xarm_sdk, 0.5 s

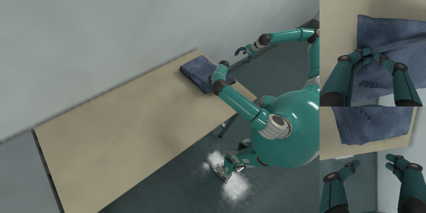R 541 -206 252, 38 2 -92, 92 -1 38, 61, tips 0 -40 145, 12 38 147, -12 39 147. L 556 31 86, 15 -1 -99, 99 -2 15, 6, tips 0 12 146, 12 -12 147, -12 -10 147. Base. Camera 40 963 1195, 44 -35 -83, -59 -81 3
right.set_servo_cartesian([540.6, -205.6, 251.7, 157.6, -1.4, 90.1])
right.set_gripper_position(411)
right.move_thumb(0.0, -39.8, 145.1)
right.move_index(11.5, 38.0, 146.6)
right.move_middle(-11.5, 38.5, 146.6)
left.set_servo_cartesian([556.5, 31.1, 86.2, 171.1, 0.6, 88.9])
left.set_gripper_position(38)
left.move_thumb(0.0, 11.7, 145.7)
left.move_index(11.5, -11.6, 146.9)
left.move_middle(-11.5, -10.5, 146.6)
base.move(0.0, 0.0, 0.0)

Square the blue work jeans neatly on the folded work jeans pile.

right.set_servo_cartesian([540.8, -205.5, 252.6, 157.5, -1.4, 90.1])
right.move_thumb(0.0, -40.1, 145.1)
right.move_index(11.5, 38.0, 146.7)
right.move_middle(-11.5, 38.4, 146.7)
left.set_servo_cartesian([559.6, 37.5, 121.2, 168.2, 0.3, 84.9])
left.set_gripper_position(66)
left.move_thumb(0.0, 12.7, 145.2)
left.move_index(11.5, -11.8, 146.5)
left.move_middle(-11.5, -15.2, 148.3)
base.move(0.1, 0.1, 0.0)
